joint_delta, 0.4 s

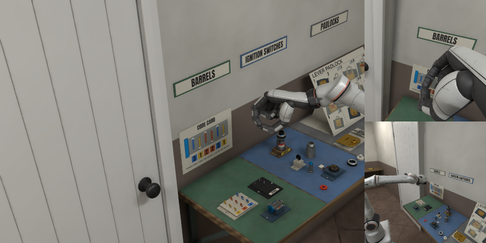R joints 7 -12 105 45 58 -59, 599 146 325, 20 55 -81, 89 24 39, 0, tips 24 57 155, 27 75 157, 9 62 95, -14 58 85, -30 57 77. Torso joints 338. Base. Camera -526 939 1144, 79 -36 -49, -45 -89 -8

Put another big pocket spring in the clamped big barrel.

R505456475539528594500t501503499i500497498m500500501r500500500l500500500 B500500500
